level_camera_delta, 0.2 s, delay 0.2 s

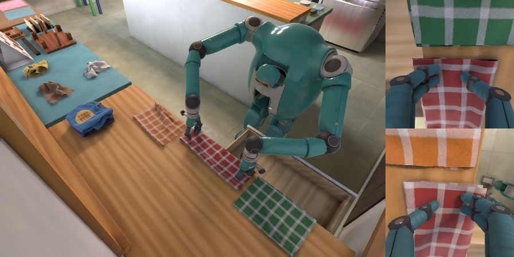R -1 963 825, 1 100 -1, 62 0 78, 37, tips 0 -27 146, 12 27 146, -12 26 147. L 241 963 567, 0 100 0, -75 0 -66, 34, tips 0 27 146, 12 -24 146, -12 -24 147. Base. Camera 1761, 0 74 67, 100 0 0

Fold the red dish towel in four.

R506501506500500500501i500503500m500501500 L508502507500500500504t500501500i500495501m500497500
